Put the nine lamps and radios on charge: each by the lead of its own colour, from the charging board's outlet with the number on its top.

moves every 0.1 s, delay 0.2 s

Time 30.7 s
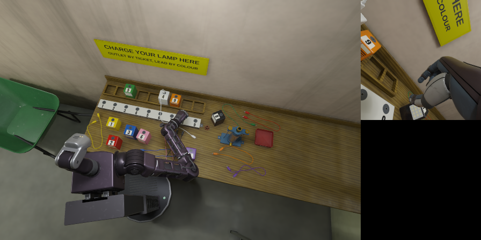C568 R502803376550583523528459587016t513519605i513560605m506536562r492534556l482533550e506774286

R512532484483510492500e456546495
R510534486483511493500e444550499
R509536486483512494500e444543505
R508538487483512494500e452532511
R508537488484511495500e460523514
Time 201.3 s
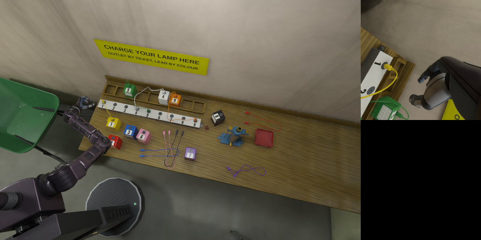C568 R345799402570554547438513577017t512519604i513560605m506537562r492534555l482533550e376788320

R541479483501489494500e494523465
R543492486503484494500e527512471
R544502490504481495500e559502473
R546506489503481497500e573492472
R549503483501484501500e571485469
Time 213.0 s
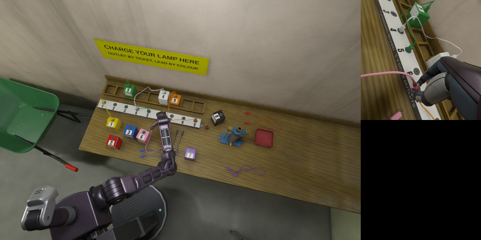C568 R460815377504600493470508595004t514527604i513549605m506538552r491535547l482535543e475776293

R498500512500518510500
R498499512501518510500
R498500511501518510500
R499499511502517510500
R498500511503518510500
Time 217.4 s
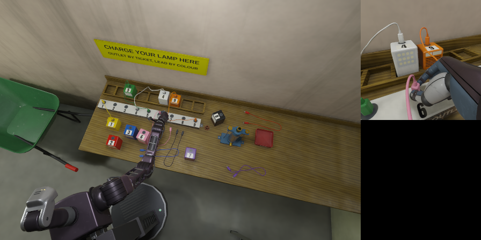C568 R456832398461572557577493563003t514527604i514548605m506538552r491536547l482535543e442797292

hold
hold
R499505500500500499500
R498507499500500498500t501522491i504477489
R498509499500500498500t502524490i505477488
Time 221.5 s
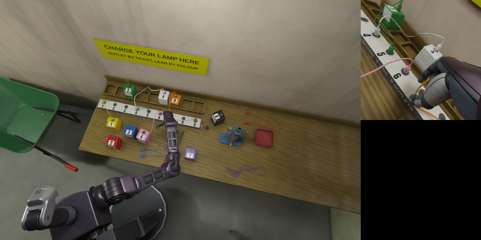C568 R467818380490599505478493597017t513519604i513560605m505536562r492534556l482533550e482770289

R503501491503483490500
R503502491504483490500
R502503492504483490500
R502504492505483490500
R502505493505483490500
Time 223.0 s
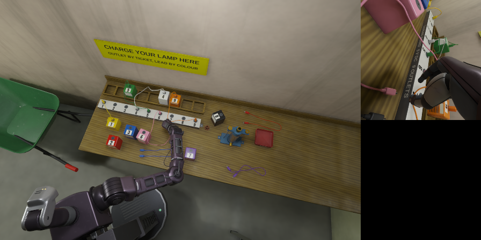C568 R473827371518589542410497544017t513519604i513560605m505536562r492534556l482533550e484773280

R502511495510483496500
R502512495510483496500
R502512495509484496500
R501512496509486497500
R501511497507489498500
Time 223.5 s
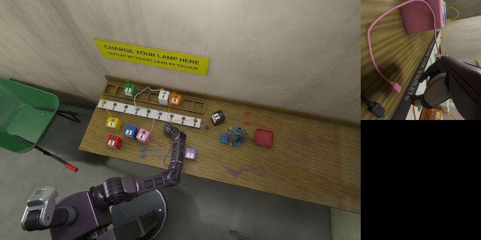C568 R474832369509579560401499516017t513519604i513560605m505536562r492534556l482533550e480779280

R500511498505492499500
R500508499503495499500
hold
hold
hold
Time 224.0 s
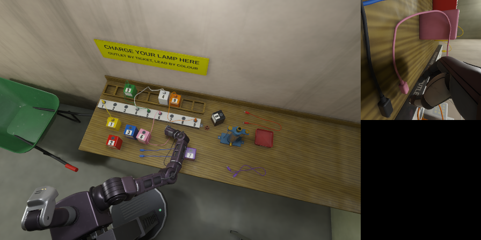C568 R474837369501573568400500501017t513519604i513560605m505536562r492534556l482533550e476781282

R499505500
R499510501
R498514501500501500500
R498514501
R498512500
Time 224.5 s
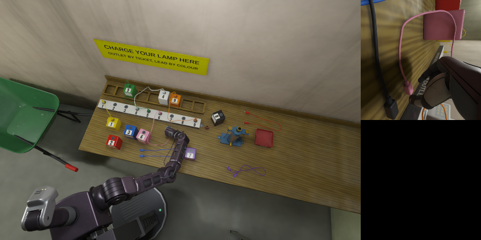C568 R474841369501573568400500502017t513519604i513560605m505536562r492534556l482533550e474782284

R499507500
R499503499
hold
hold
Rt500505500i500496500
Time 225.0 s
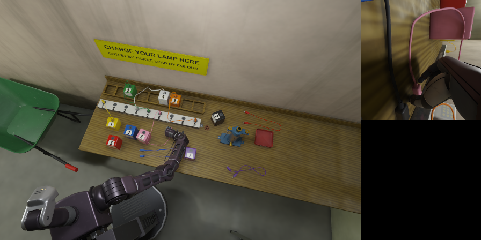C568 R474844369501573568400500502017t512519604i513560605m505536562r492534556l482533550e472783286

hold
Ri500495500
Rt500505500i500495500
Ri500495500
Rt500504500i500495500
Rt501505500i501494500
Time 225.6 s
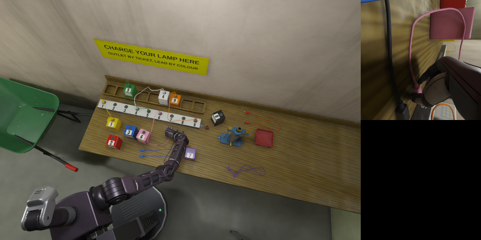C568 R474844369501573568400500502009t512525605i513555605m505536562r492534556l482533550e472783286

Ri501494500
Rt500505500i501493500
Rt501507498i502491497r500500499
Rt502515494i503484493m500500498r500500497l500500498
Rt502521491i504478490m500500497
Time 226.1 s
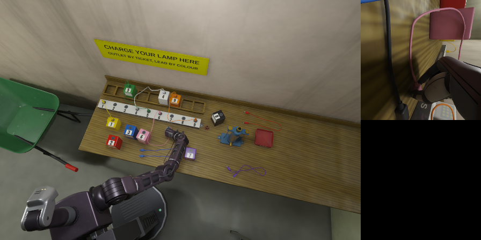C568 R474844369501573568400500502003t512528605i513551607m505536562r492534556l482533550e472783286

hold
Rt502521492m500500497r500500498l501500498
Rm500500497r500500498
Rr500500498l501500498
hold
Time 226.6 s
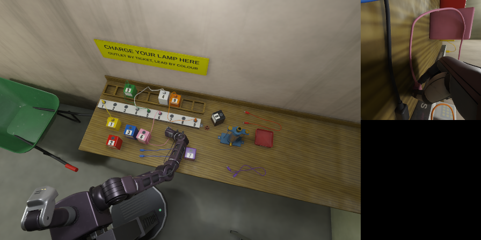C568 R474844369501573568400500502001t512530604i513550606m505537558r492534552l483533547e472783286

Ri504478490m500500497r500500498l500500498
R499494500498501500500
R499483500496503500500
R497471500493505500500t502514495i503484494m500500498r500501498l500501498
R494464500489508501500t502509497i502489497m500501498e524480488
R492463500486510502500e525474494
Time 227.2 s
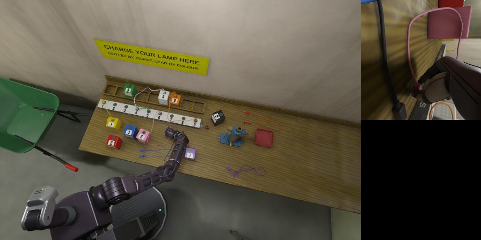C568 R474840369503575566400500504001t512530604i513550606m505537555r492534549l482533544e476781283

R492465500485512503500r500501499l500501499
R492468500484512504500t501511497i501488496
R492469500484512504500t501510497i501489496
R493471500484511505500t502513496i502487495r499501499
R493471500485512505500t502511496i502490496
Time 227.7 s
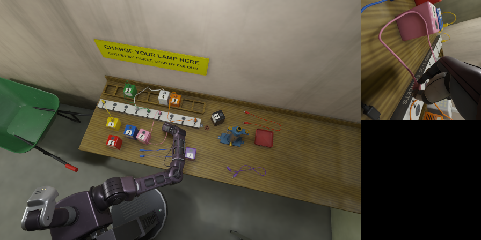C568 R471824369510589544402500522003t513529605i513550606m505538553r492535547l482535543e487768283

R493472500485512506500
R492472500485512506500t501511497
R492473500485512507500t501510497
R491474499485512508500
R491476499486511509500
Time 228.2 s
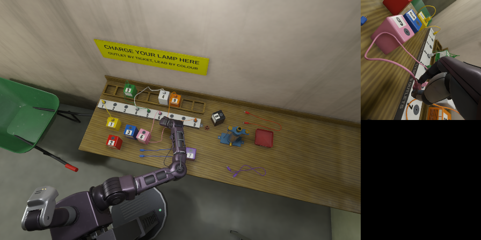C568 R468811368508598518409501541003t513529604i514550605m505538553r491536547l482535542e490757288

R490478498486511509500e501485510
R488481498487511509500e501485509
R485484497487512509500
R481489496488512510500
R477495494488512511500
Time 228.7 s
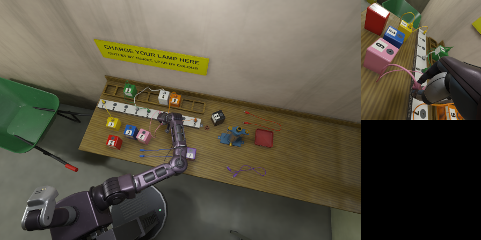C568 R463800366495600493419500558003t513529605i514550605m505538553r491536547l482535542e491750293

R475498493488511511500
R475500493489511511500
R474500493489511512500
R474501493490512513500
R475502493490512513500
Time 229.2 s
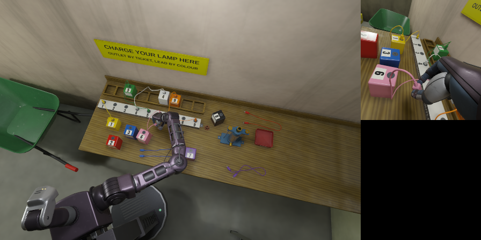C568 R452798363475594476432500573003t513529605i514550605m505538553r491536547l482535542e490752293

R476505493491512513500
R477509493492511514500
R478513493492512514500e496518491
R480516493493511513500
R483519494494510512500
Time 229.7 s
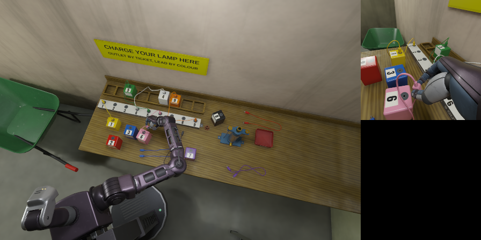C568 R439800359449580469447500585003t513529605i514550605m505538553r491536547l482535542e489759289

R487521496496507509500
R492520498498504506500
R496516499499502503500
hold
R499502499
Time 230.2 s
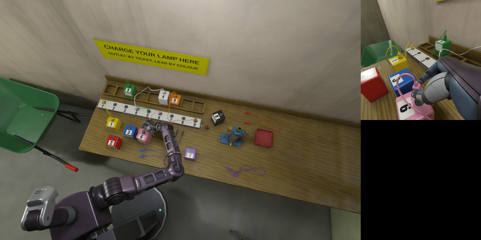C568 R432809357433568470459500591003t513529605i514550605m505538553r491536547l482535542e485768286

hold
hold
R499502499501500500500
R500505499
R500506499501500500500
R500505500
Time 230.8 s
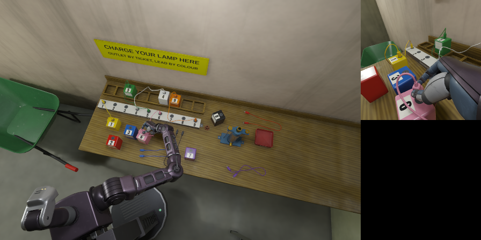C568 R432811357433568470459499591003t513529605i514550605m505538553r491536547l482535542e485770285

R499505499502500500500
R499505499504500501500
R499506498505500502500
R499508498504500502500t501513496i501488496
Rt501515495i502486495
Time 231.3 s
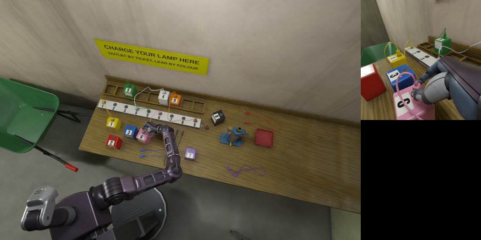C568 R433814357432568473459495591003t514529605i514550605m505538553r491536547l482535542e483772284

R499505499501500500500t500517494i502484494
Rt500519493i503482493
Rt500520492i503480492
Rt500521491i504479491
R499505499500500500500t501525488i504475488
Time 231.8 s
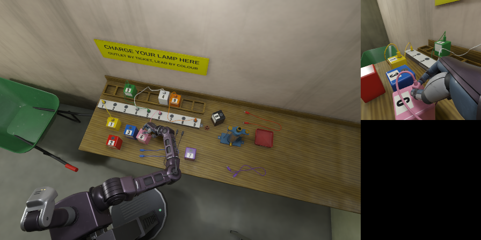C568 R433814357431568476459491591002t515529604i513550605m505538553r491536547l482535542e482774283

R499506500502500501500i501474487
R499508500503500502500t501525488
R499510499503500502500
R500511498503500502500
R499510498503499502500
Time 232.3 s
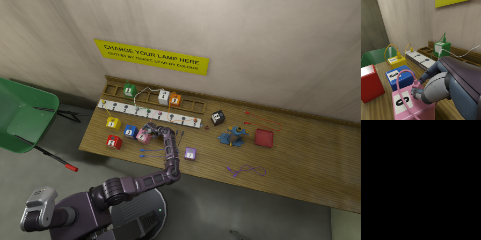C568 R433816357429566478460487591001t516531604i514551606m505538553r491536547l482535542e481776282

R499510498502499501500t498524489
hold
Rt499523489i505472486
hold
hold
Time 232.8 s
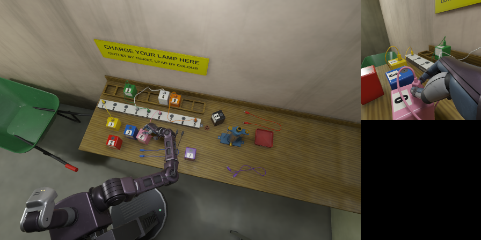C568 R433816357427565480460482590000t518532603i513552606m505538553r491536547l482535542e479779282

R498504499500500499500t498512496i502485495
R498499499500500500500t499500500i501500500
R498499499t499498500i500502500
Rt500496500i500504500
Rt499490500i500508499m500500502r500500501l500499501
Rt497488500i500507499m500499506r501497503l500498504
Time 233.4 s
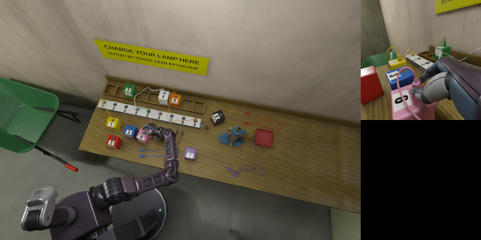C568 R433816357427565480460482590004t517529604i513555606m505538553r491536547l482535542e479779281

Rt496492501i499504500m500498506r500498505l500499503
Ri499500500m500499506r500499503l501498503
Rm500500504r500500502l501499504
R499500501t499500500m500500502r500501503
Rm500500502
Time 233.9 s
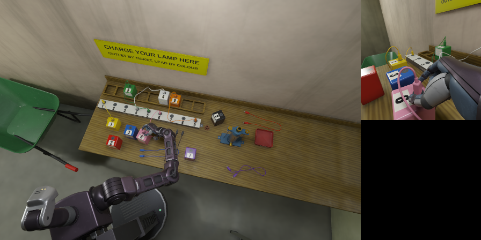C568 R433816357427565480460482590017t513519605i513560606m505536560r492534551l482533547e479778281

Rr500501503
Rm500501501r500500502l500500501
hold
hold
R507491500501499498500r500499501
R514483501503499496500
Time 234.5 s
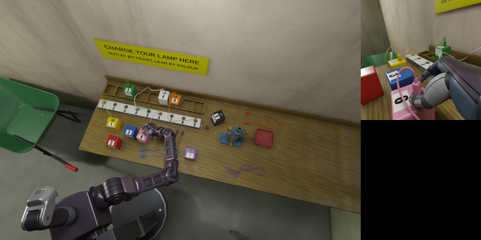C568 R433816357427565480460482590017t513519604i513560605m505537562r492534555l482532550e479779281

R518482499507497491500
R516487496510496487500e516483494
R513493494512495485500e515484491
R510496493513495485500
R509499493514496485500
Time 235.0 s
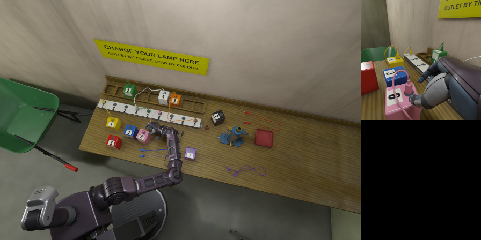C568 R441810356439578486452478585017t513519604i513560605m505537562r492533556l482532550e486771279

R508501492514496485500
R508503491514496486500
R508504490514496486500
R508506489515496486500
R508507488515496486500
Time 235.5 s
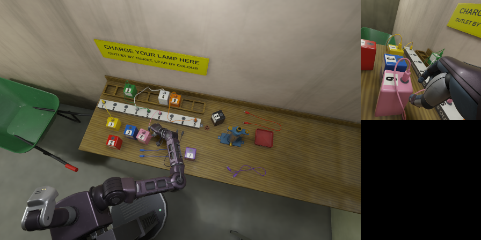C568 R447812353460592503440471575017t513519604i513560605m505537562r492533556l482532550e489770271

R509510487515495486500
R509512487514495486500
R510514486514495486500
R510515486515495487500
R508514487513495489500
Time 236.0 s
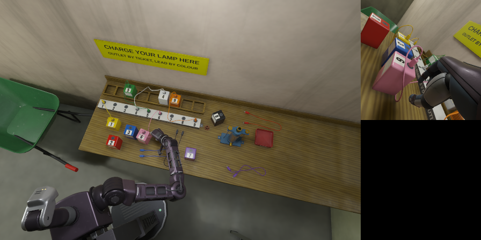C568 R452817348481595526428469561017t513519604i513560605m505537562r492533556l482532550e488772259

R506511490510496492500
R503506495506498495500
hold
hold
R499500500
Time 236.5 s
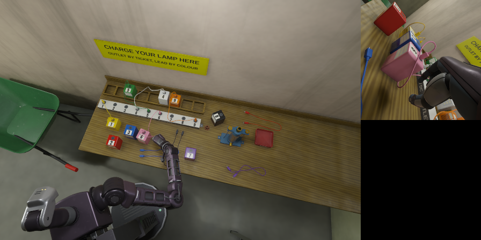C568 R456821344490591539421469553017t513519604i513560605m505537562r492533556l482532550e485776252

hold
B502497500
B506487500
B511474500
B517462501
B520455501
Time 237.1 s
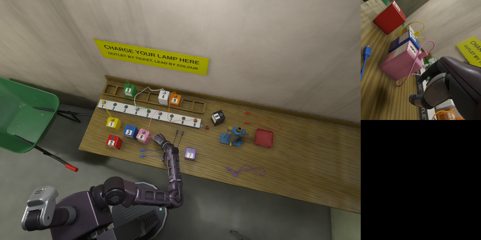C568 R459820347491591539421469553017t513519604i513560605m505537562r492533556l482532550e489776257

B521452501
B519456501
B516464501
R496498497 B511476500
hold
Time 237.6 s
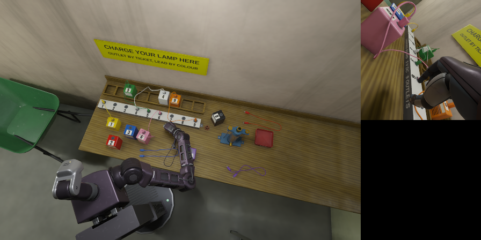C568 R475822369490592539421469553017t513519604i513560605m505537562r492533556l482532550e504776276

hold
hold
hold
hold
hold
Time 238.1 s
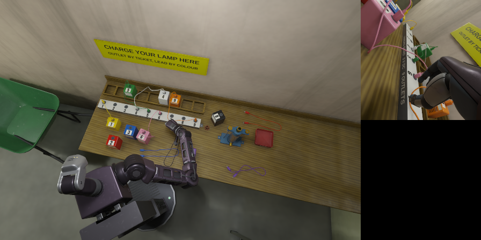C568 R475821369490591539421469552017t513519604i513560605m505537562r492533556l482532550e505776278

hold
hold
hold
hold
hold
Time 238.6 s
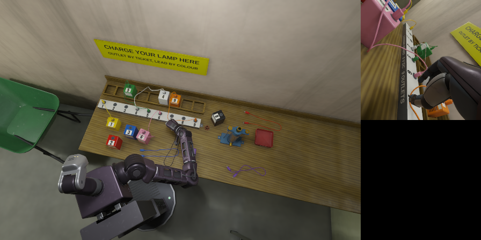C568 R475821370490592539421469552017t513519604i513560605m505537562r492533556l482532550e505776278

R500492499501500498500
R502487498502499495500
R505495495504498489500
R508510494506496485500
R509520493508495483500
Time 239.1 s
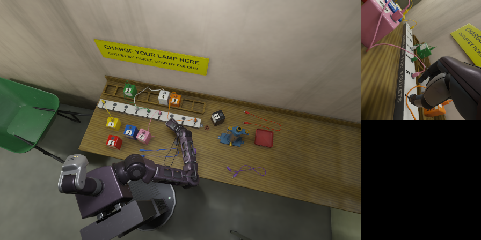C568 R478819369498590543417475550017t513519604i513560605m505537562r492533556l482532550e507774277

R509523492509495482500
R509524492509495483500
R510524492509494483500
R509522493509494485500
R507520495508495488500
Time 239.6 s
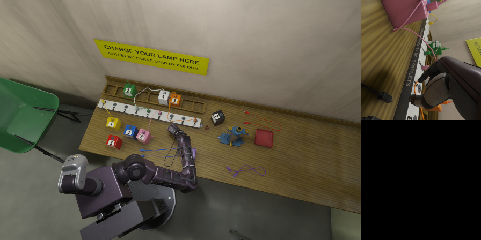C568 R484830366518580557408493539017t513519604i513560605m505537562r492533556l482532550e504776271

R504519496506497492500
R502516498503498495500
R500510499501499497500
R500504500
hold
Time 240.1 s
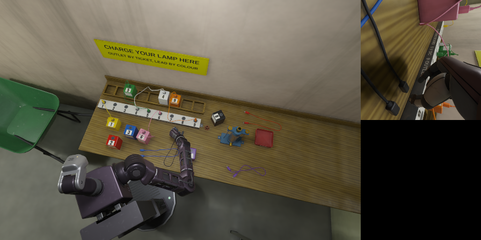C568 R486837365523573564406500534017t513519604i513560605m505537562r492533556l482532550e500780269

hold
hold
R498504501
R498509501
R498513501
R498514501
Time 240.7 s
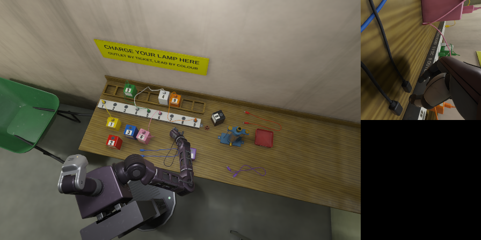C568 R486839365523573564406500534017t513519604i513560605m505537562r492533556l482532550e500781270

R498511501
R498507500
hold
R499501500
hold
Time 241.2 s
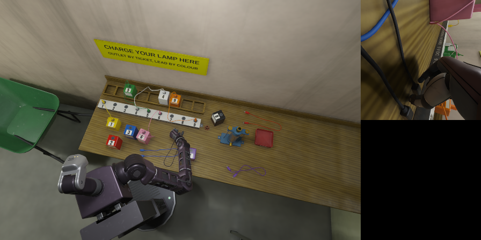C568 R486844365523573564406500534017t513519604i513560605m505537562r492533556l482532550e497783271

Rt500505500i500494500
hold
Ri500494500
Rt500504500i501494500
Rt500504500i501494500
Rt500504500i501494500
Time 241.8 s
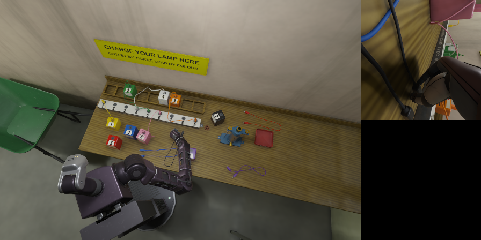C568 R486844365523573564406500534008t513525605i513552606m505537562r492533556l482532550e497783271

Rt500504500i501494500
Rt500504499i501494498
Rt501512496i502487495m500500498r500500498l500501499
Rt502518493i503482491m500500497l501500498
Rt501512496i502489496r500500497
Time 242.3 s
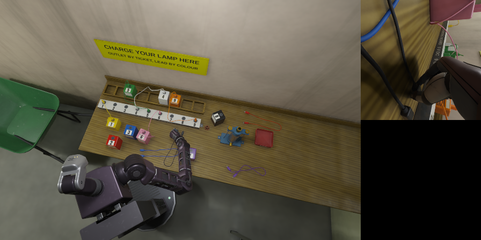C568 R486844365523573564406500534004t513526605i514549606m505537562r492533556l482533550e497783271

Rt500509497i501491497m500500497l501500498
Rr500500498l500500498
Ri501491497m500500497r500500498l500500498
Rt501509498r500500498l500500498
R498498501
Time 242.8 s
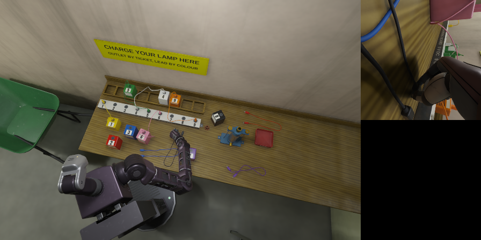C568 R486844365523573564406500534004t512527604i513549606m506537558r492533552l482533547e497783271

R495488502500500501500m500500498r500500498l500501498
R492475503499502502500
R491459504496505506500
R492448504494509510500m500500498r500501498l500501499
R495444503492511514500
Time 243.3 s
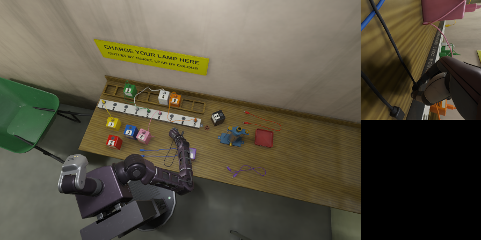C568 R484836366523576561407498537004t513527605i513549606m506537555r492533550l482534544e501779270

R496445503492512515500t502511496i502489496l500501499
R498447503493511516500t502513496i503487495m500501499r500501499
R498449502494511516500t502515495i503485494
R499448502494510517500t502517494i503483493e505493502
R499448501495510517500t502519493i502481492r499501499e499503504
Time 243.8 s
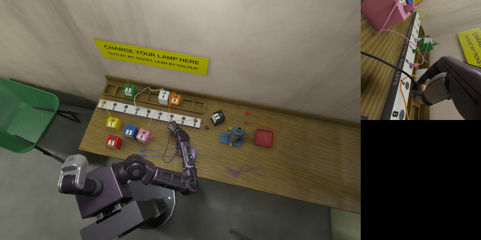C568 R482809367513587548418482555004t513527604i515549606m506538553r492535548l482535543e507772269

R500450501496510517500t502519492i501480490e498505505
R501451502497510517500t504519492
R501452503497510517500i503480491r500501500
R502454503498511517500
R502456503499511517500
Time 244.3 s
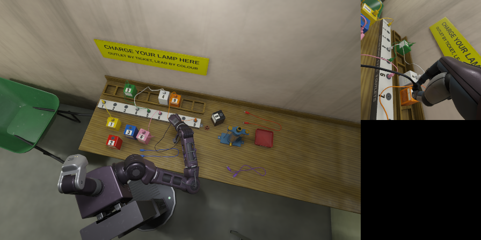C568 R483784367494591540437465570003t512528604i513548605m506538553r491536547l482535543e508771272

R503458505500511517500
R504463506500512516500
R505469508500513516500
R507477510500515514500
R508484512499516513500
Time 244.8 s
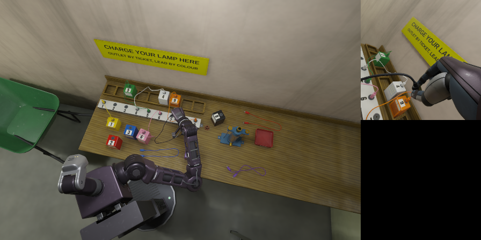C568 R485763370475587542467452581003t513528604i513549605m506538553r491536547l482535543e509769275

R509492513499516512500t502513496i502486495
R509497514499517511500t502508498i502491497
R509500515500517510500
R509500515500518510500
R510500515501517510500i501491497
